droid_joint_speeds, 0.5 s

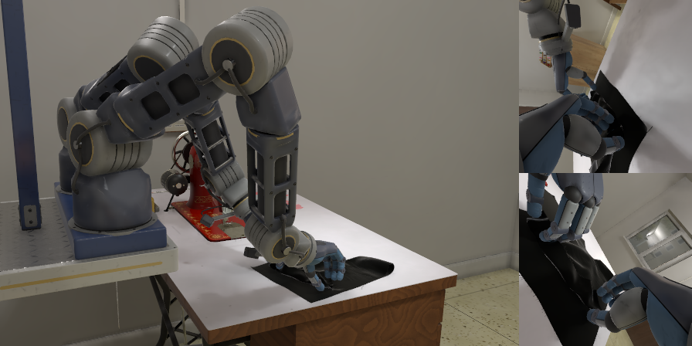R joints 67 58 24 133 -58 -44 -27, 578 -285 22, 37 7 -93, 84 39 37, 22, tips 12 22 104, 18 57 105, 3 56 105, -11 56 102. L joints -78 61 -44 135 150 59 -168, 532 -157 21, 37 6 -93, -24 97 -3, 23, tips 13 -21 104, 18 -57 105, 3 -56 105, -10 -56 102. Torso joints 519. Camera 46 -1087 455, 42 88 -22, 90 -43 1

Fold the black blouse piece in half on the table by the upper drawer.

[-0.14, -0.10, 0.02, -0.05, 0.15, 0.22, 0.10, 0.72, 0.000, 0.000, 0.000, 0.000, -0.002, 0.000, 0.000, 0.000, 0.000, 0.000, 0.000, 0.000, 0.10, 0.00, -0.04, -0.09, -0.31, 0.03, 0.26, 0.72, 0.000, -0.002, 0.000, 0.000, 0.000, 0.000, 0.000, 0.000, 0.000, 0.000, 0.000, 0.000, 0.000]
